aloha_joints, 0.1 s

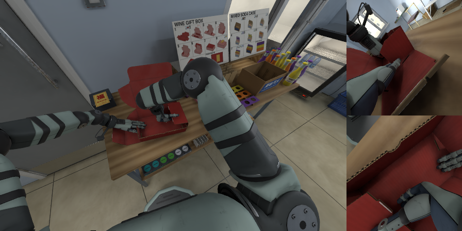R joints 123 -10 37 86 53 -25 -90, 511 -115 840, 11 -81 -57, 18 58 -79, 59, tips 32 -26 95, 18 46 105, 3 46 105, -9 47 103. L joints 111 29 33 87 0 -37 -102, 515 119 785, 1 -8 -100, 1 100 -8, 25, tips 46 -87 63, 21 -121 81, 4 -130 85, -15 -122 82. Torso joints 640. Base. Camera 127 -20 1367, 59 -17 -79, -28 -96 0
[1.932, 0.509, 0.572, 1.511, 0.004, -0.642, -1.783, 0.32, 0.046, -0.087, 0.063, 0.021, -0.121, 0.081, 0.004, -0.130, 0.085, -0.015, -0.122, 0.082, 2.152, -0.169, 0.639, 1.499, 0.926, -0.443, -1.563, 0.74, 0.032, -0.026, 0.095, 0.018, 0.046, 0.105, 0.003, 0.046, 0.105, -0.009, 0.047, 0.103, 0.640, 0.000, 0.000, 0.000]

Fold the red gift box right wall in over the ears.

[1.916, 0.503, 0.569, 1.503, 0.000, -0.637, -1.789, 0.31, 0.046, -0.088, 0.063, 0.022, -0.121, 0.081, 0.004, -0.129, 0.086, -0.015, -0.123, 0.080, 2.151, -0.169, 0.638, 1.496, 0.925, -0.444, -1.565, 0.77, 0.040, -0.029, 0.090, 0.018, 0.046, 0.105, 0.003, 0.046, 0.105, -0.010, 0.046, 0.103, 0.640, 0.000, 0.000, 0.000]
